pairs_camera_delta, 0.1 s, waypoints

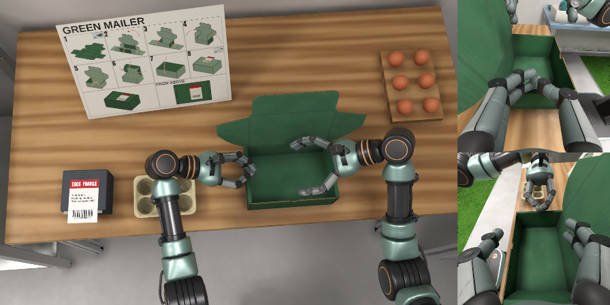R 177 38 1184, -85 23 48, -10 -95 29, 100, tips 0 -59 145, 12 58 147, -12 58 147. L 55 49 1244, 92 8 40, 4 96 -29, 0, tips 0 2 144, 12 -4 145, -12 -4 145. Base. Camera 1322, 0 -29 -96

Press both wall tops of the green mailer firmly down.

R: position x=+1 y=+0 z=+0 rotation rx=+0.1 ry=-0.6 rz=+0.0 grip=-1 thumb thumb_x=+0 thumb_y=+1 thumb_z=+0 index index_x=+0 index_y=+0 index_z=+0 middle middle_x=+0 middle_y=+1 middle_z=+0 | L: position x=+1 y=+5 z=+11 rotation rx=-0.4 ry=-0.8 rz=-0.3 thumb thumb_x=+0 thumb_y=+0 thumb_z=+1 index index_x=+0 index_y=+0 index_z=+0 middle middle_x=+0 middle_y=+0 middle_z=+0 | base forward=+0 left=+0 turn_left=+0.0
